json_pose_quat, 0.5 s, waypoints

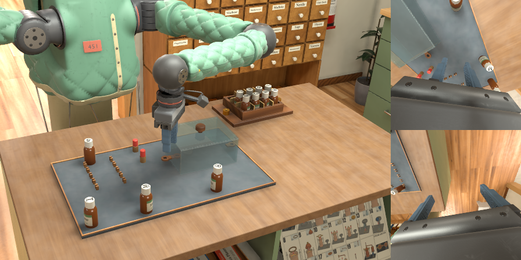R 598 -619 283, 0 0 -100, 0 -100 0, 110. L 805 -116 152, 0 1 -100, 63 -78 -1, 40. Base. Camera 1794 -727 861, -71 50 -50, 56 83 4
{"right": {"position": [0.598, -0.619, 0.283], "rotation": [0.000, -1.000, 0.000, 0.001], "gripper": 0.110}, "left": {"position": [0.805, -0.116, 0.152], "rotation": [0.004, -0.943, -0.333, 0.000], "gripper": 0.040}, "base": [0.000, 0.000, 0.000]}

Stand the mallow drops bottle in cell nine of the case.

{"right": {"position": [0.598, -0.620, 0.283]}, "left": {"position": [0.869, -0.227, 0.117], "rotation": [0.001, -0.943, -0.333, -0.003]}}
